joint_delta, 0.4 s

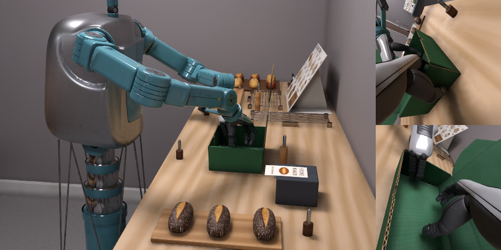R joints 81 44 -94 97 77 -34 0, 519 -111 52, 4 9 -100, 57 82 9, 66, tips 16 7 125, 21 87 126, 4 88 125. L joints 58 29 -69 98 63 -53 -38, 483 24 25, 32 -1 -95, 2 100 0, 4, tips 15 -39 122, 22 -57 124, 5 -58 123. Torso joints 317. Base. Camera 589 -1724 593, -15 95 -28, 99 15 0

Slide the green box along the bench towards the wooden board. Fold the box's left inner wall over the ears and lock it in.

R486467530463614532345504t500497499i500502500m500501500 L498498499493501503496497t502483494i499512495m499508497 B500500500
